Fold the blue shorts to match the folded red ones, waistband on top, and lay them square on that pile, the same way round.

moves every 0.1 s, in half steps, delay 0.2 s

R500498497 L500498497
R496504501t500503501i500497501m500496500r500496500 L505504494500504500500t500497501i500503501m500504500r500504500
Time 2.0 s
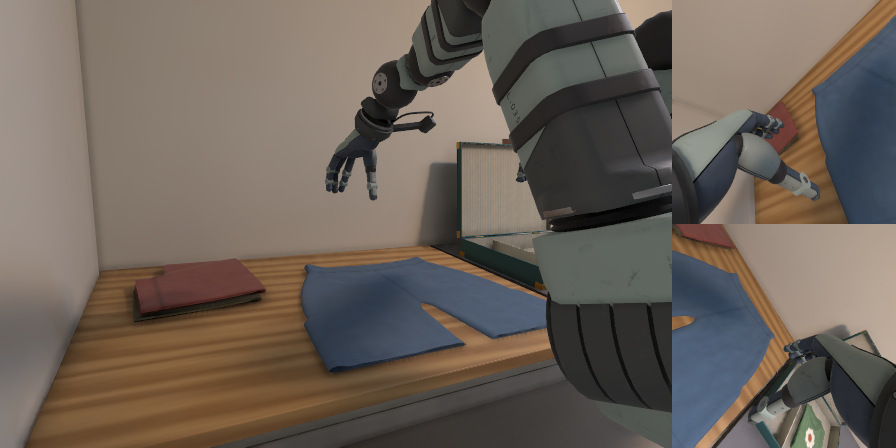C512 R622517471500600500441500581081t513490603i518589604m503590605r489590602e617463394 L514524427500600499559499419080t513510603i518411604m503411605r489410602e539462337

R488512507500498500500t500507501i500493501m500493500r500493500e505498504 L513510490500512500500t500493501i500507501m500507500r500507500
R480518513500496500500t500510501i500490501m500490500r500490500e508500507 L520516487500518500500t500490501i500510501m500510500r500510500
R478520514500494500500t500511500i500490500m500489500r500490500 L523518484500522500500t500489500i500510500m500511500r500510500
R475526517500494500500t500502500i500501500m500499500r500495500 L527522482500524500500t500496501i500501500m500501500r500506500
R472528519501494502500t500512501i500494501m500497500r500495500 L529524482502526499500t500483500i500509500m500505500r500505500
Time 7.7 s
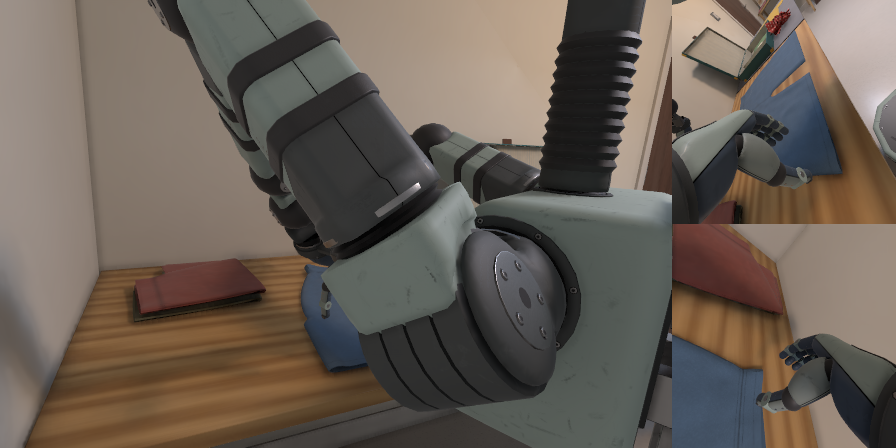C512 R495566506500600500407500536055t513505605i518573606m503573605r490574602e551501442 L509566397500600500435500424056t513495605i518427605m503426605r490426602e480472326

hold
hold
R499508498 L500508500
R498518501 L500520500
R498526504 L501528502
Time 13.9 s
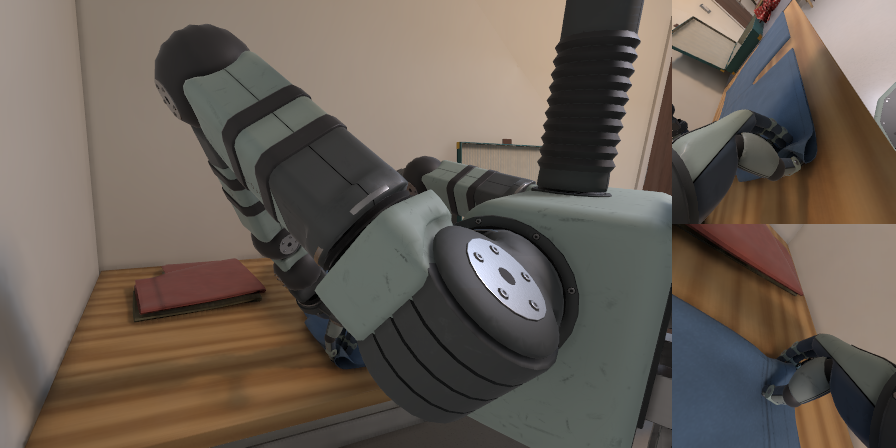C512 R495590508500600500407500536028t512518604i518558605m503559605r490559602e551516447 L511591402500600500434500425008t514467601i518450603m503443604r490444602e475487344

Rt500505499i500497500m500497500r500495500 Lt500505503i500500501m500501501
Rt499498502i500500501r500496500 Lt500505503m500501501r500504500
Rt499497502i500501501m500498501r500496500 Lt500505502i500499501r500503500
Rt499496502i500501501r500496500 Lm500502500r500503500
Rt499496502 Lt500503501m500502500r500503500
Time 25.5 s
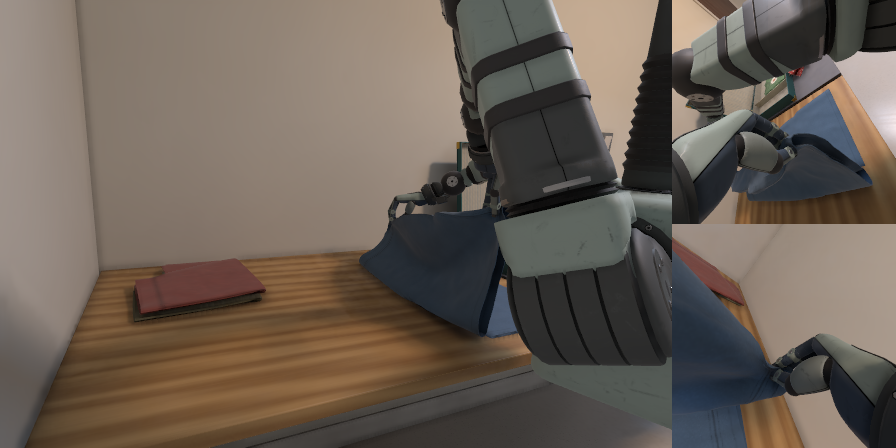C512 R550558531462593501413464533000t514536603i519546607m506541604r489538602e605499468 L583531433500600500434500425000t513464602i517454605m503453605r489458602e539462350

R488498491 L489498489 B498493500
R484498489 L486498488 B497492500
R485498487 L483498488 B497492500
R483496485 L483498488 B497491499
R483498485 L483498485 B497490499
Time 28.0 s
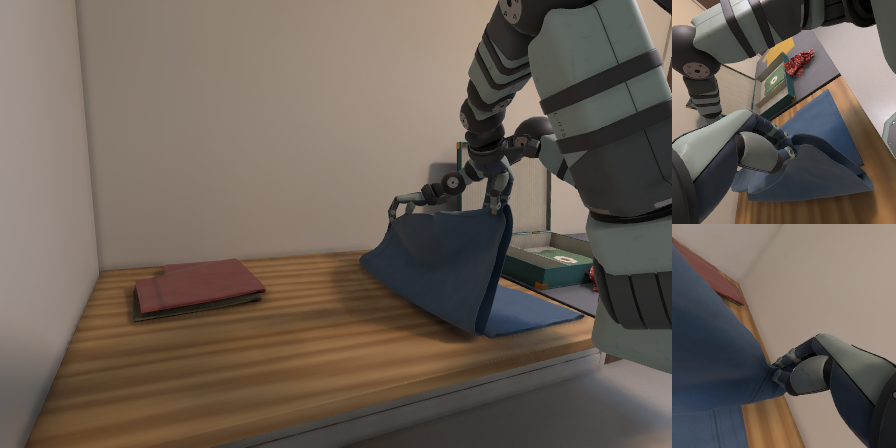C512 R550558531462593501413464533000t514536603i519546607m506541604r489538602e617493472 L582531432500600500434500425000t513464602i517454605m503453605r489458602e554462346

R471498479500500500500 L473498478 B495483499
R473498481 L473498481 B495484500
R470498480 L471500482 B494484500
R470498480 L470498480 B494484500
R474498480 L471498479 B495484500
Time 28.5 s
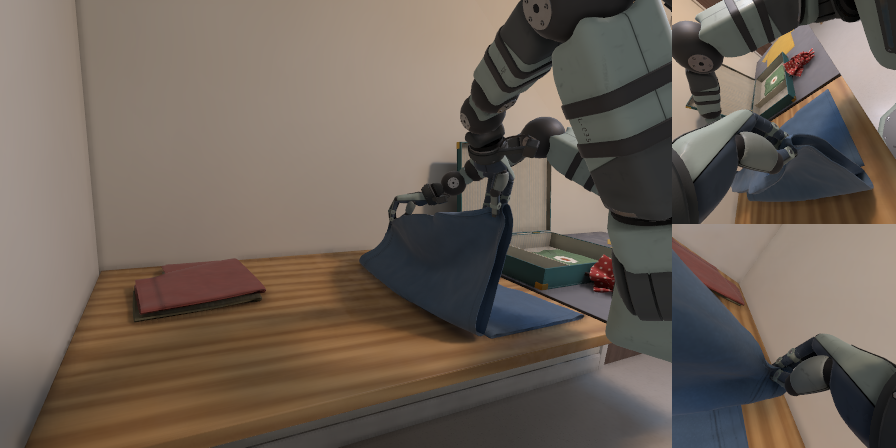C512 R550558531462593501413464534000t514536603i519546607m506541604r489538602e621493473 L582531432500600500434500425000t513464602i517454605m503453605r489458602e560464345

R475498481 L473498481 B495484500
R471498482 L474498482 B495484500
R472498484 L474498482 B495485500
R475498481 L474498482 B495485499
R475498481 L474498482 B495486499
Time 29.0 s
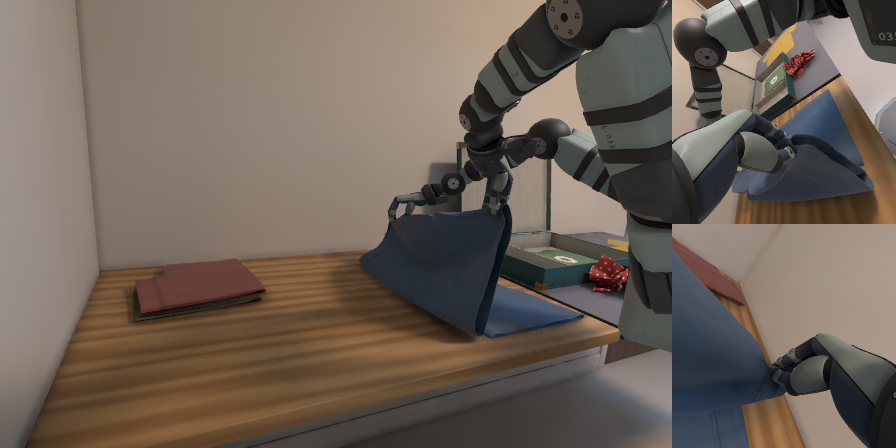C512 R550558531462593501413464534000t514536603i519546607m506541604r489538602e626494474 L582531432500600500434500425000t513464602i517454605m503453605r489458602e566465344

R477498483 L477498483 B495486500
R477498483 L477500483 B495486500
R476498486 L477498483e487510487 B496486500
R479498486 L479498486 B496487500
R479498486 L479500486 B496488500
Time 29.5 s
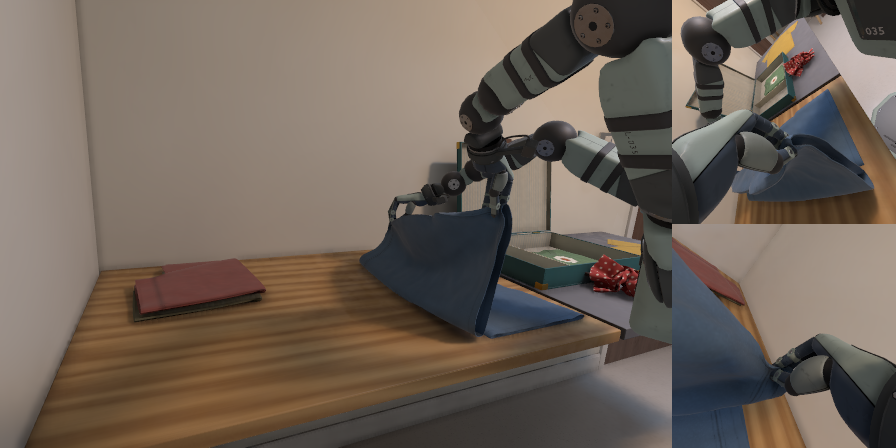C512 R550558531462593501413464534000t514536603i519546607m506541604r489538602e630495476 L582531432500600500434500425000t513464602i517454605m503453605r489458602e571467344

R481498485 L481498485 B496488500
R482498486 L481496485 B496489500
R483498488 L483498488 B496489500
R483498488 L483500488 B497490500
R484498489 L484500489 B497490500
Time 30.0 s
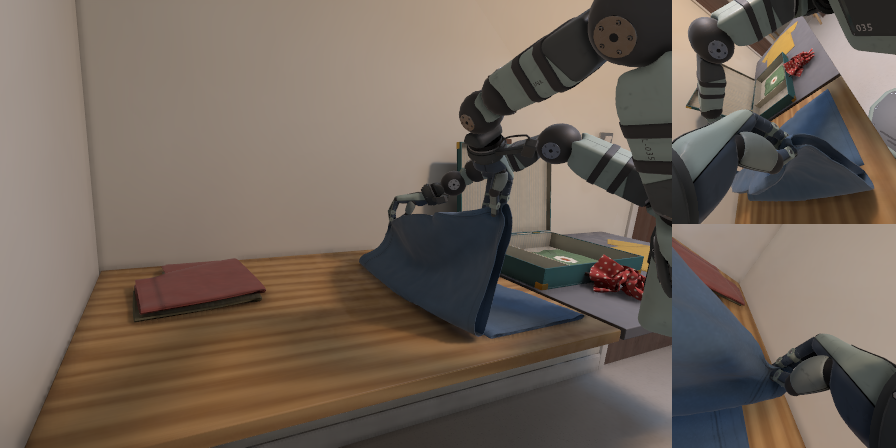C512 R550558531462593501413464534000t514536603i519546607m506541604r489538602e633497477 L582531432500600500434500425000t513464602i517454605m503453605r489458602e576468344

R485500491 L485498491 B497491500
R487498490 L487498490 B497492500
R490496490 L489498489 B497493500
R490498490 L490498490 B498493499
R491498492 L491498492 B498493500
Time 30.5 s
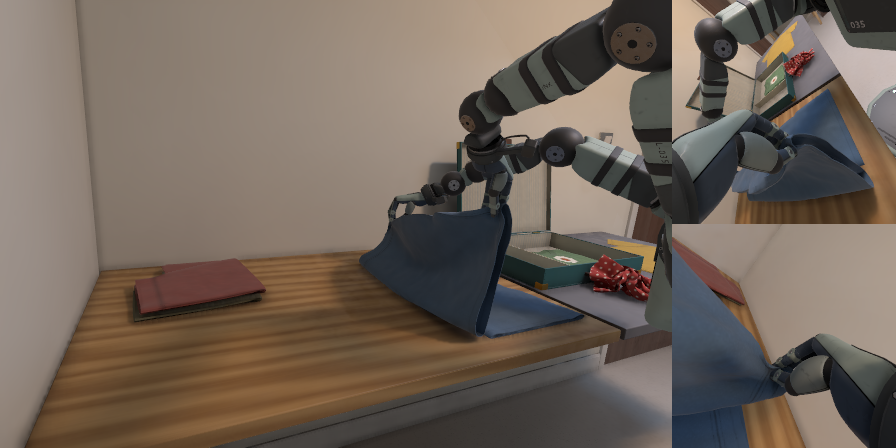C512 R550558531462593501413464534000t514536603i519546607m506541604r489538602e636498479 L582531432500600500434500425000t513464602i517454605m503453605r489458602e580469345

R494500495 L494498495 B498494500
R494500495 L494498495 B498495500
R495496494 L495498494 B499496500
R496496495 L496498495 B499497500
R498498497 L498498497 B499498500
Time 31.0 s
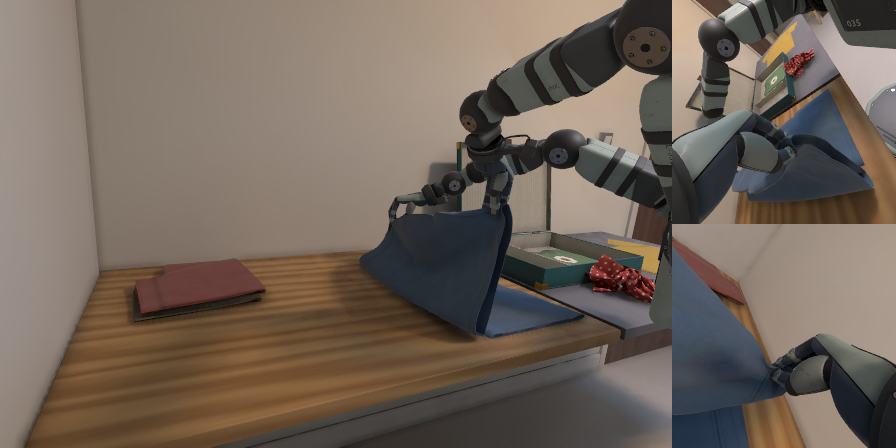C512 R550558531462593501413464534000t514536603i519546607m506541604r489538602e638499480 L582531432500600500434500425000t513464602i517454605m503453605r489458602e582469346

R500500497 L500500497
R500498497 L502498496 B500499500
hold
hold
hold
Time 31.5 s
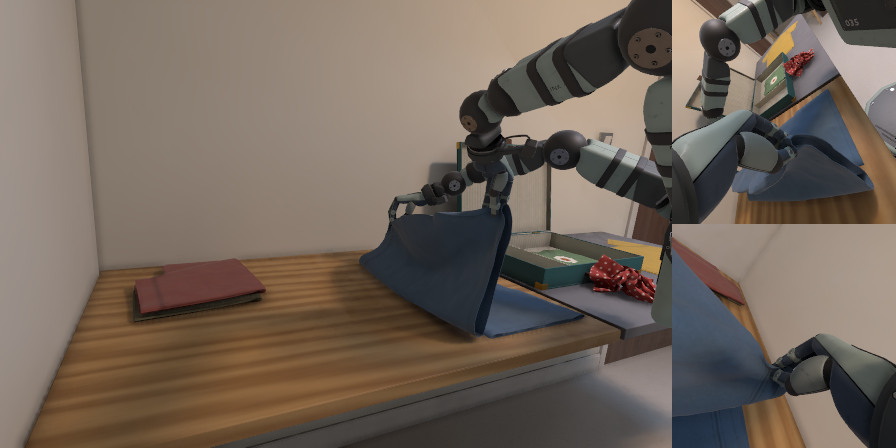C512 R550558531462593502413464534000t514536603i519546607m506541604r489538602e638499480 L582531432500600500434500425000t513464602i517454605m503453605r489458602e583470346

hold
hold
hold
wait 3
R506500501 L516500505500500503500
R511504504498500501500 L530502512498500507500
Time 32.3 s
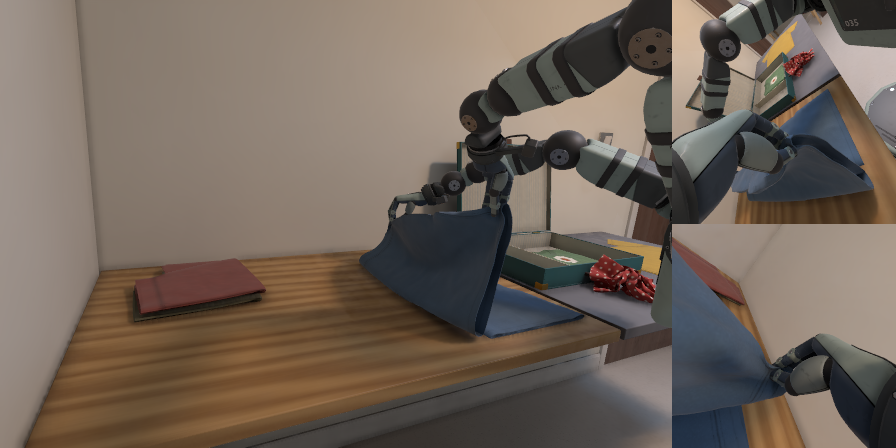C512 R550558531462593501413464534000t514536603i519546607m506541604r489538602e638499480 L582531432500600500434500425000t513464602i517454605m503453605r489458602e583470346

R515506506 L541504517496500508500
R518506507498500501500 L545506519496500508500e504492522
R516506505497498502500 L547510519496500508500e498496524
R516508505 L550512519496500508500e498496530
R518512507498500501500 L553516523497500510500e495498536
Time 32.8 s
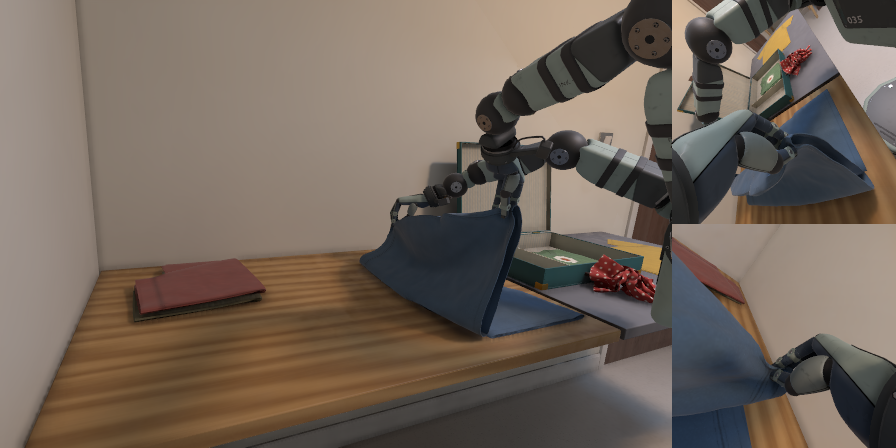C512 R552560532462592500413464534000t514536603i519546607m506541604r489538602e639499482 L590532436494600497434494425000t513464602i517454605m503453605r489458602e585467351

R518512507498500501500 L557520524496500511500e495498542
R516514508497500502500 L558526523496500511500e506492551
R519516508497500502500 L557528524496500511500e519486554
R519516508497500502500 L556534523494500512500
R518514507497498502500 L556538523494498512500
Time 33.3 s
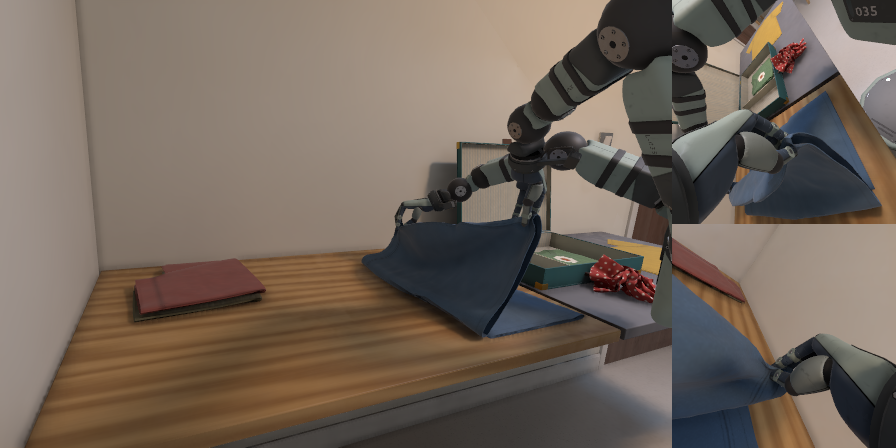C512 R556563534460592498414463535000t514536603i519546607m506541604r489538602e641501484 L604538442484599493435484426000t513464602i517453605m503454605r489458602e587465362

R518516507 L553542523497498512500
R516516508497500502500 L550546522497500512500
R514518505497500502500 L547548519496500511500
R514518505 L543550517496500511500
R512518506497500502500 L539552515496500511500
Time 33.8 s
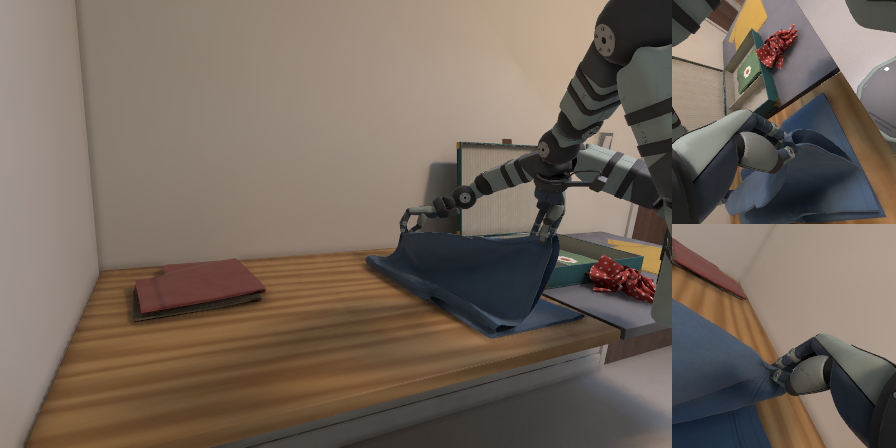C512 R561568537458591495414463535000t514536603i519546607m506541604r489538602e642503488 L618550449473595488438473426000t513464602i517453605m503454605r489459602e597462380

R511516504 L537550515496500511500
R510516503498498501500 L530550512496500511500t504472483
R510514503498500501500 L526550510497500510500
R510514503498500501500 L522546509496500508500
R507514500498500501500 L519542505496500508500e511526550
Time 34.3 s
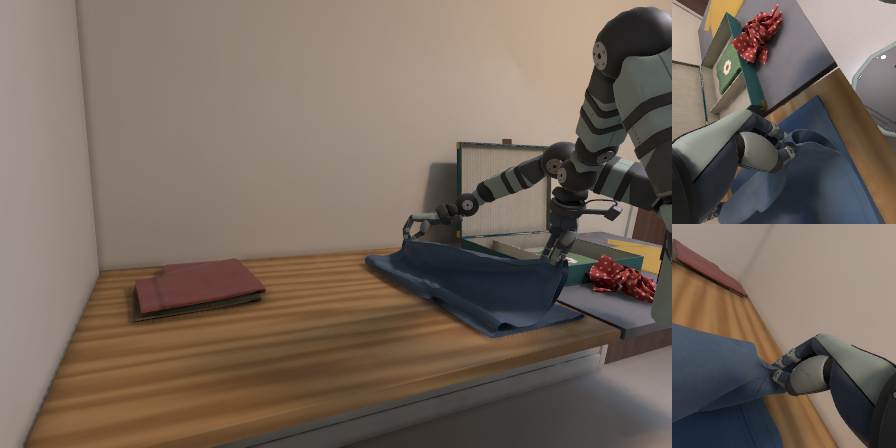C512 R564574538457590492414462535000t514536603i519546607m506541604r489538602e644507491 L627564453463591484441463428000t514463602i517453605m503454605r489459602e608464397

R506512501498500501500 L515538503498500507500i500521489e498530547
R503510500498500501500 L510534503499500506500e502524536
L506518501
L503504498
L502498496500500500500
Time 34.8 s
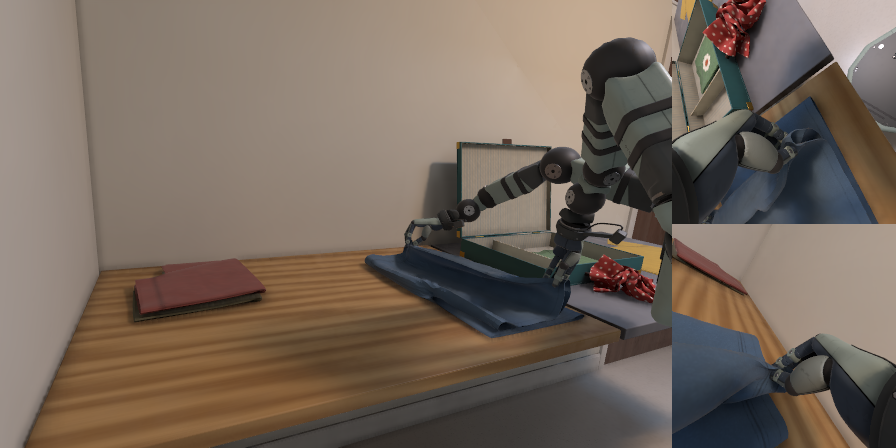C512 R565578539456589491415462536000t514536603i519546607m506541604r489538602e644509493 L632575456457588481444458429000t514463602i517453605m503454605r489459602e611470407

hold
hold
R498494497 L485486491
R492488493 L472474484500500497500
R487484490 L461464479502500493500
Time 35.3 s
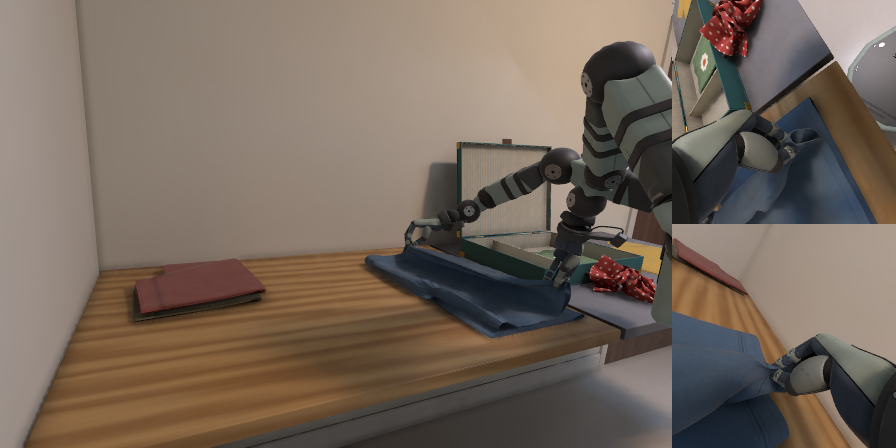C512 R565577539456589491415462536000t514536603i519546607m506541604r489538602e644509493 L631574455457588481444457429000t514463602i517453605m503454605r489459602e610469405

R487484490 L456458476502500493500
R485482491 L450454475504500495500
R485480491 L446450473504500495500
R484478489 L445448472502500493500
R484478489 L441446470502500493500
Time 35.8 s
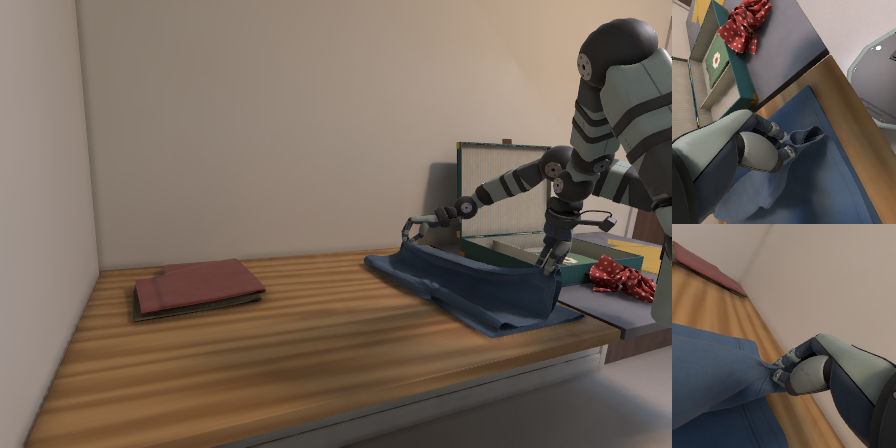C512 R561574538456589491415462536000t514536603i519546607m506541604r489538602e643507491 L620564450462591483442462428000t514463602i517453605m503454605r489459602e599464390

R484478489 L440444468502500493500
R483478488 L441442470502500493500
R484478489 L441442472502500493500
R485478491 L441444472502500493500e472512434
R485480491 L444446473504500495500e464520440
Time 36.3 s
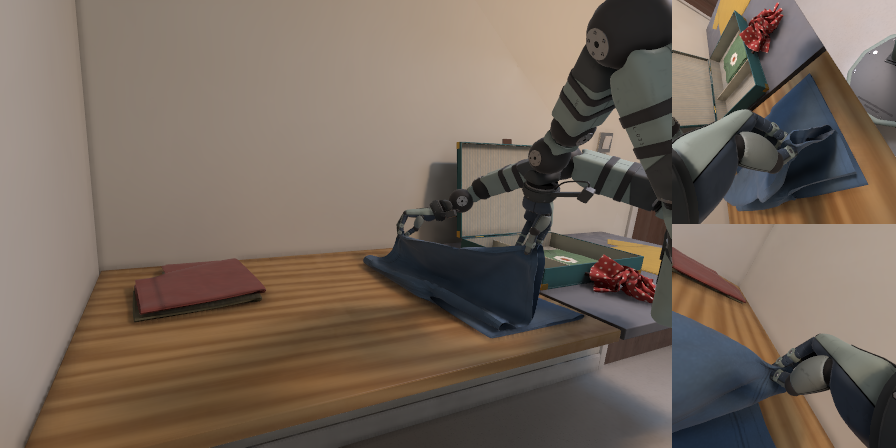C512 R556568535456590491415462536000t514536603i519546607m506541604r489538602e642506489 L603549442468594486439468427000t514463602i517453605m503454605r489459602e590463368

R485480491 L446450473504500495500e468520449
R487482490 L450454475502500493500e478516459
R488484491 L456458476501500494500e480518467
R491484495 L464462480500498497500e484514477
R494488495 L471470485500498497500
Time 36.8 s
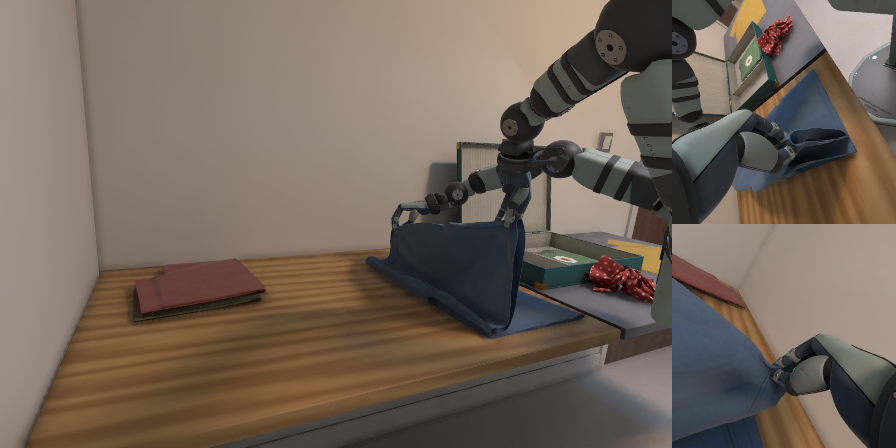C512 R552563533456590491415462536000t514536603i519546607m506541604r489538602e641505487 L588536435475596489437475426000t514463602i517453605m503454605r489459602e582468354

L484482492502500499500
R502496499 L498492497
hold
Lr500501500
hold
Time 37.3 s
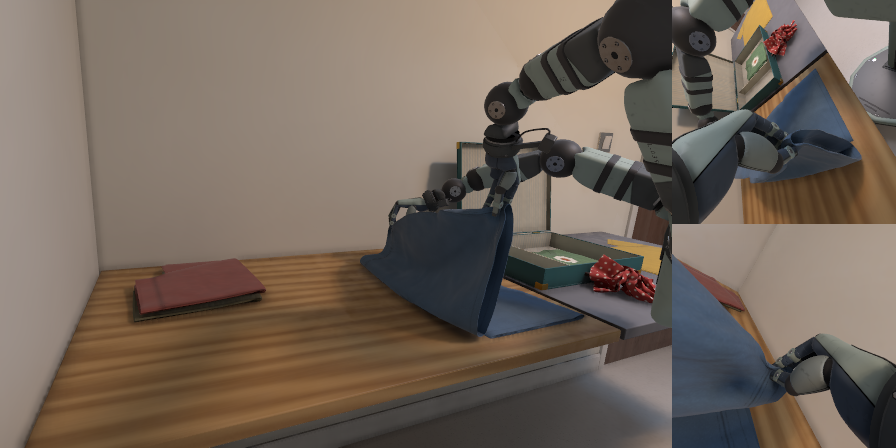C512 R550561532456590491415462536000t514536603i519546607m506541604r489538602e641504487 L583530433476597490437477426000t514463602i517453605m503454605r489458602e581469351

hold
hold
hold
hold
hold
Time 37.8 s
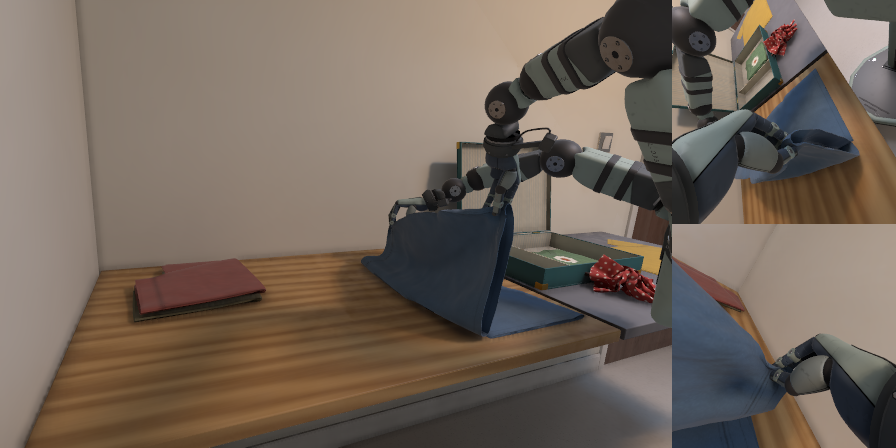C512 R550561532456589491415462536000t514536603i519546607m506541604r489538602e641504487 L583531433476597490437477426000t514463602i517453605m503454605r489459602e581469351

hold
hold
hold
hold
hold
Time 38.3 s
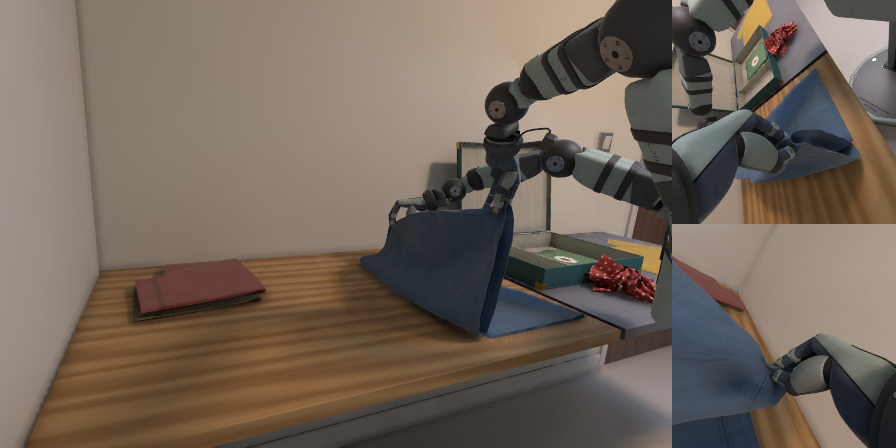C512 R550561532456590491415462536000t514536603i519546607m506541604r489538602e641504487 L583531433476597490437477426000t514463602i517453605m503454605r489459602e581469351

R506502501 L512510503498500501500
R510506503 L523520507498500504500
R512510503 L531528511498500504500
R512510503 L537532515496500505500
R515510503 L541536517498500507500
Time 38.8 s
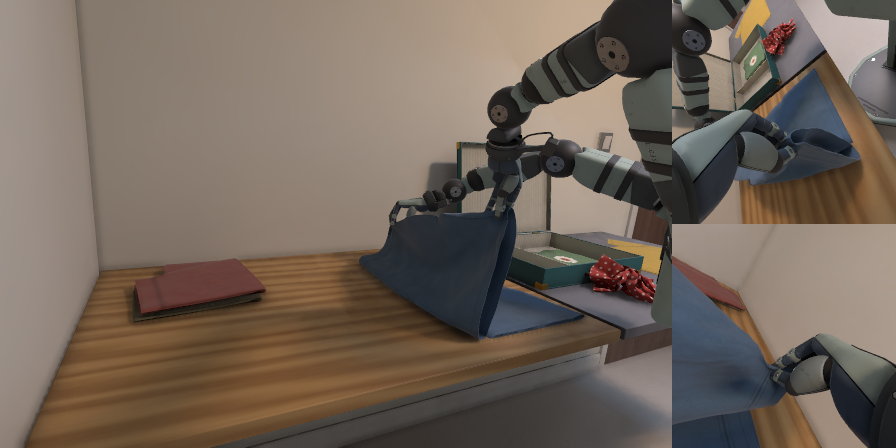C512 R551562533456590491415462536000t514536603i519546607m506541604r489538602e641505487 L586534434475596489437475426000t514463602i517453605m503454605r489459602e581469354

R515512503 L543538517498500507500
R515512503 L546540517498500507500
R516514505 L546544517498500507500
R516514505 L547546519498500507500
R516512505 L549546521498500507500
